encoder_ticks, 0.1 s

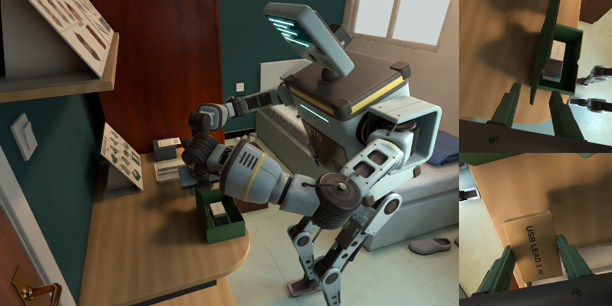R joints 83 43 -60 100 68 -100 -40, 516 -254 866, 2 -1 -100, 100 -2 2, 55. L joints 106 30 -66 74 101 -88 -47, 594 118 1017, -4 -49 -87, -100 3 3, 40. Torso joints 420. Base. Camera 709 795 1517, -25 -84 -49, -95 31 -3
2997,2540,1371,3184,2816,911,1589,55,3259,2388,1293,2894,3193,1050,1509,40,420,0,0,2048

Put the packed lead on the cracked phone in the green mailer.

2999,2470,1355,3195,2796,893,1661,45,3258,2388,1292,2895,3193,1050,1509,40,420,0,0,2048
